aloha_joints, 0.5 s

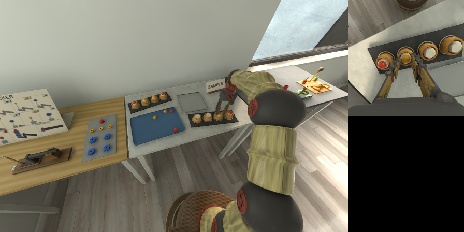R joints 6 16 32 68 1 64 -10, 680 -62 81, 1 1 -100, -7 100 1, 34. Torso joints 97. Base. Camera 56 200 725, 64 8 -77, 13 -99 0
[0.100, 0.274, 0.562, 1.181, 0.010, 1.115, -0.176, 0.26, 0.097, 0.000, 0.000, 0.000]

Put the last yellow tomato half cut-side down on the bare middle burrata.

[-0.034, 0.223, 0.547, 1.212, 0.007, 1.149, -0.072, 0.28, 0.097, 0.000, 0.000, 0.000]
